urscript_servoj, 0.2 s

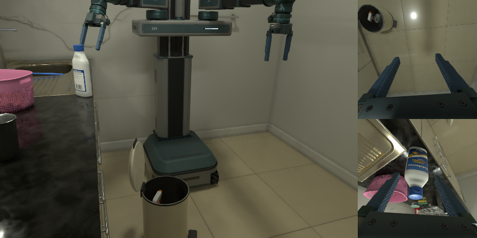R joints 41 52 52 0 -62 0, 516 -574 1051, 35 -30 -89, 66 75 1, 80. L joints 0 162 180 0 -90 0, 794 170 1024, 0 0 -100, 0 100 0, 80. Torso joints 773. Camera 1754 -562 1188, -89 28 -37, 30 95 2
servoj([0.7178, 0.052, 0.052, 0.0079, -1.0856, -0.0026]) # right
rq_move(1) # right
servoj([-0.0002, 0.162, 0.180, -0.0006, -1.5716, 0.0002]) # left
rq_move(0) # left
set_torso([0.773])

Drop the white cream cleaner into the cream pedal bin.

servoj([0.7188, 0.062, 0.062, 0.0083, -1.0866, -0.0036]) # right
